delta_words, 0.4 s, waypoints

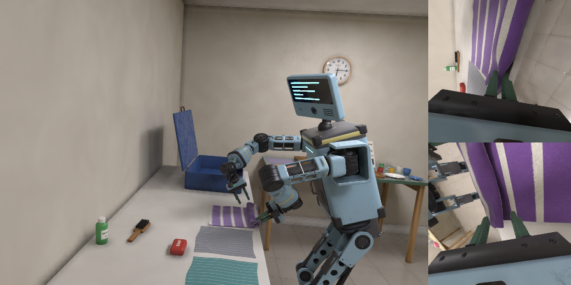R 210 594 1688, 50 86 -4, -86 51 7, 45. L 275 635 1502, -81 59 6, 59 81 -4, 9. Base. Camera 662, 1 16 99, 100 -6 0

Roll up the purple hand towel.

R right 3 up 8 tipaway 1 tipleft 6 L up 1 tipaway 0 close 9 B500500500
